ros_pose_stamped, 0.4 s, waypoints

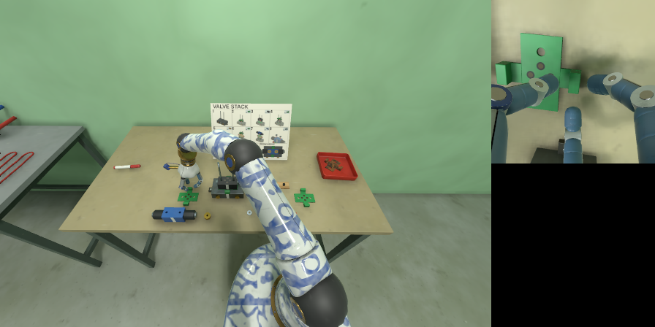R 502 418 38, -10 16 -98, 90 -41 -16, 32, tips 0 -24 147, 21 12 147, -21 12 147. Base. Head 0 48. Camera 19 151 732, 67 0 -74, 0 -100 0
pose: {position: {x: 0.5023, y: 0.4178, z: 0.0379}, orientation: {x: -0.840, y: -0.533, z: -0.001, w: 0.097}}
gripper: {position: 0.0325}
thumb: {thumb_x: 0.0000, thumb_y: -0.0244, thumb_z: 0.1467}
index: {index_x: 0.0209, index_y: 0.0121, index_z: 0.1467}
middle: {middle_x: -0.0209, middle_y: 0.0121, middle_z: 0.1465}
base: {forward: 0.0000, left: 0.0000, turn_left: 0.000}
head: {pan: 0.001, tilt: 0.839}

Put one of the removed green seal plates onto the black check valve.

pose: {position: {x: 0.5028, y: 0.4182, z: 0.0184}, orientation: {x: -0.840, y: -0.533, z: -0.002, w: 0.097}}
thumb: {thumb_x: 0.0000, thumb_y: -0.0246, thumb_z: 0.1468}
index: {index_x: 0.0213, index_y: 0.0122, index_z: 0.1468}
middle: {middle_x: -0.0209, middle_y: 0.0125, middle_z: 0.1467}
base: {forward: 0.0000, left: 0.0001, turn_left: 0.000}
